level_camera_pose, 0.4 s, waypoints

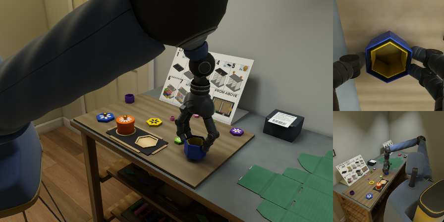R 107 466 761, 0 100 1, -68 -1 73, 62, tips 0 -43 176, 15 41 178, -15 41 178. Base. Camera 545, 1 42 91, 100 -2 0
R527616440500600501432499573062t500500500i500500500m500500500 B500500500

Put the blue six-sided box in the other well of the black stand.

R492609457500600501465499594047t500512497i500491498m500491498
